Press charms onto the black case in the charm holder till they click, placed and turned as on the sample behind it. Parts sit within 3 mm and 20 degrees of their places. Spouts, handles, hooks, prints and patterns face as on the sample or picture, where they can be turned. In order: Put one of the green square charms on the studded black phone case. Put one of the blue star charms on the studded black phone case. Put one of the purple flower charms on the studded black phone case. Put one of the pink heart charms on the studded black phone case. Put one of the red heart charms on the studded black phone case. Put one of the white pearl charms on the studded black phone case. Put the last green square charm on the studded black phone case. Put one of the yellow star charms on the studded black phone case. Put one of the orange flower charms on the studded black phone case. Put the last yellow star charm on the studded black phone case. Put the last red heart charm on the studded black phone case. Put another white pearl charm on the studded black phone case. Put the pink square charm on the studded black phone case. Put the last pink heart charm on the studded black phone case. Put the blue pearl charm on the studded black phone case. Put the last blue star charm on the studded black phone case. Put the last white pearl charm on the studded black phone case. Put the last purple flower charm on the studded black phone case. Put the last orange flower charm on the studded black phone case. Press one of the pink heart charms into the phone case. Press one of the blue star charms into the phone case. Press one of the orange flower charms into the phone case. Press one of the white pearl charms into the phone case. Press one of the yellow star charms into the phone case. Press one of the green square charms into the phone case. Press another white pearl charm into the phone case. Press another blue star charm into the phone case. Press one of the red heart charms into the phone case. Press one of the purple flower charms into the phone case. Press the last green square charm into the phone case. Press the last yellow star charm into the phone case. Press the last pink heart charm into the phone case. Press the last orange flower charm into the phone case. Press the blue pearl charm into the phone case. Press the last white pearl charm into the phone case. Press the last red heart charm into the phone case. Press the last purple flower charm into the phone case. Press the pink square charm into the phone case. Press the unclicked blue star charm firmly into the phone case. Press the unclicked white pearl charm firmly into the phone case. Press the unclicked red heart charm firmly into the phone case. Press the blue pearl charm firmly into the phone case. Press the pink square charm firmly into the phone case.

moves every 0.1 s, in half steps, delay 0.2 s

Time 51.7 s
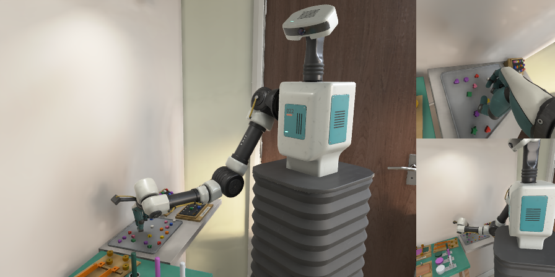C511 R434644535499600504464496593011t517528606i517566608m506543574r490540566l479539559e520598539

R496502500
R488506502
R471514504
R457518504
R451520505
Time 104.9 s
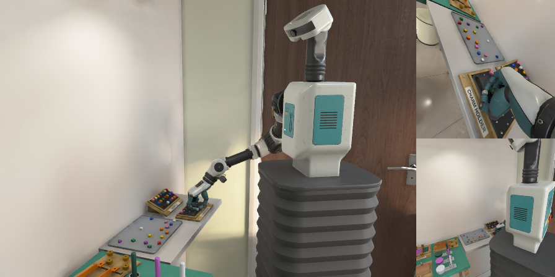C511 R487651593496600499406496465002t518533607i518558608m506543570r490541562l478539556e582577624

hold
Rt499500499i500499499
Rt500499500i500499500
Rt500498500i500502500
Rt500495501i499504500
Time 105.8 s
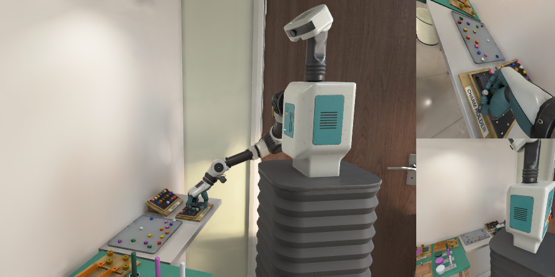C511 R487651593496600499406496465011t518527607i518564608m506543570r490541562l478539556e582577624

R500496496m500500503r500500502l501500502
R500494496
R501492497r500500501
R499492498
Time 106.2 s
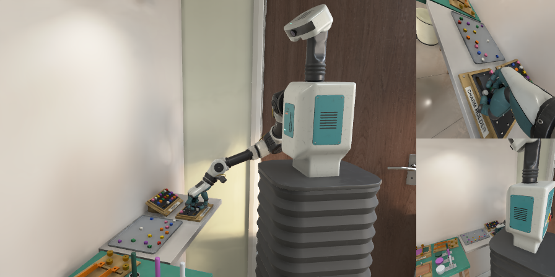C511 R487651593496600499406496465011t518528606i517566607m506543573r490540565l479539559e582577624

R499488498
R499482498
R497478495
R491478487500498500500
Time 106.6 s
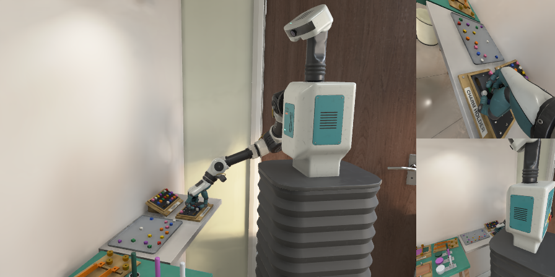C511 R487650593496600499406496465011t518528606i518566607m506543574r490540566l479539559e581576624

R478482475500496500500
R464486462500494500500
R451490446500492500500
R441492434502492499500
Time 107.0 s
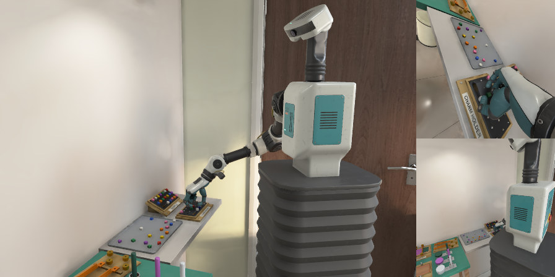C511 R484646590496600499407496464011t518528606i518566607m506543574r490540566l479539559e580575625

R430496424502492499500
R424496420500492500500
R423496418500492500500
R423496418500492500500
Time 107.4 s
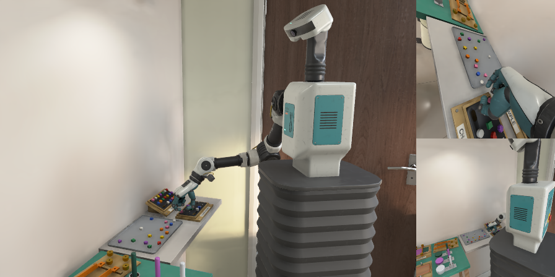C511 R472646577497600499409496458011t518528606i518566607m506543574r490540566l479539559e571588612

R423498418500492500500
R426498419500492500500
R425498417501492502500
R426502419501492502500
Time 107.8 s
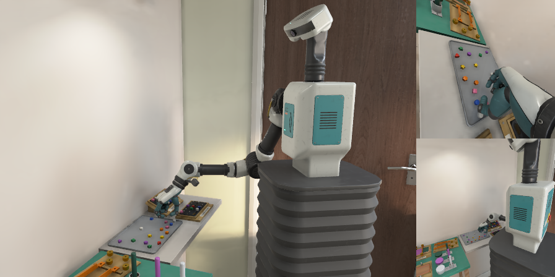C511 R455646560497600498412497453011t518528606i518566607m506543574r490540566l479539559e555597593

R428506423499492503500
R432512427498492501500
R441516434500492500500
R451516445501492502500
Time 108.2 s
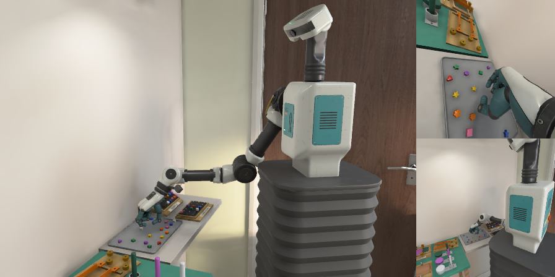C511 R440647544497600498415496448011t518528606i518566607m506543574r490540566l479539559e539596576

R462514459501494502500
R475512470501494502500
R485508481
R492504489501498502500
